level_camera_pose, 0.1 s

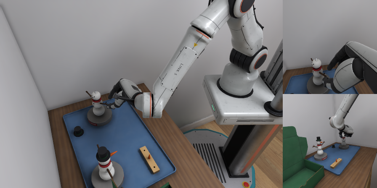R -132 632 651, -63 76 19, 2 -23 97, 13, tips 21 41 176, 22 90 178, 9 62 105, -14 57 94, -30 55 84. Base. Camera 814, 1 67 74, 100 -1 0
R467658413437576519502477597013t500500500i500500500m500500500r500500500l500500500 B500500500

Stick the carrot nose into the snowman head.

R474662406445582517475465590007t501503499i500495498m500500499r500501499
